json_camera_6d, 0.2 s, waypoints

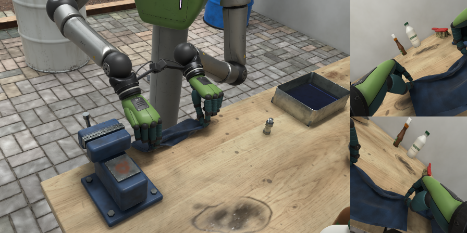R -60 73 842, 7 88 47, 59 34 -73, 0, tips 16 40 123, 16 55 124, 6 45 63, -10 43 56, -22 42 51. L 87 17 932, 4 98 21, -58 -15 80, 0, tips 17 -39 124, 18 -53 125, 7 -45 63, -10 -43 56, -22 -42 51. Camera 1518, 9 -78 -62
{"right": {"position": [-0.060, 0.073, 0.842], "rotation": [0.803, -0.328, 0.498, 0.592, 0.341, -0.730], "gripper": 0.000, "thumb": [0.016, 0.040, 0.123], "index": [0.016, 0.055, 0.124], "middle": [0.006, 0.045, 0.063], "ring": [-0.010, 0.043, 0.056], "little": [-0.022, 0.042, 0.051]}, "left": {"position": [0.087, 0.017, 0.932], "rotation": [-0.816, 0.151, -0.558, -0.577, -0.146, 0.804], "gripper": 0.000, "thumb": [0.017, -0.039, 0.124], "index": [0.018, -0.053, 0.125], "middle": [0.007, -0.045, 0.063], "ring": [-0.010, -0.043, 0.056], "little": [-0.022, -0.042, 0.051]}}

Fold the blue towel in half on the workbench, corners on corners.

{"right": {"position": [-0.045, 0.091, 0.828], "rotation": [0.805, -0.297, 0.514, 0.590, 0.307, -0.747], "gripper": 0.000, "thumb": [0.017, 0.053, 0.118], "index": [0.018, 0.042, 0.119], "middle": [0.006, 0.045, 0.064], "ring": [-0.010, 0.043, 0.055], "little": [-0.022, 0.042, 0.051]}, "left": {"position": [0.102, 0.033, 0.917], "rotation": [-0.807, 0.105, -0.582, -0.587, -0.255, 0.768], "gripper": 0.000, "thumb": [0.017, -0.055, 0.118], "index": [0.019, -0.038, 0.119], "middle": [0.007, -0.045, 0.063], "ring": [-0.011, -0.042, 0.057], "little": [-0.022, -0.042, 0.052]}}
